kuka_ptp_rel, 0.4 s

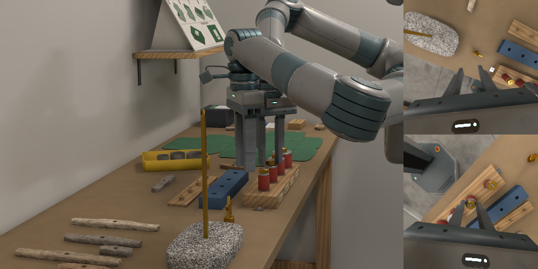R joints 118 -12 -104 98 117 -68 153, 406 202 891, 0 0 -100, 79 62 0, 35. L joints 110 83 -89 125 -75 106 -104, 405 462 942, 0 0 -100, 52 -85 0, 45. Torso joints 558. Base. Camera 47 1859 1290, 31 -93 -19, -95 -31 -2

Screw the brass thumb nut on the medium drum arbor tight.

R: PTP_REL {A1 -2.27, A2 0.43, A3 2.15, A4 -0.15, A5 -2.20, A6 -2.70, A7 -15.35}
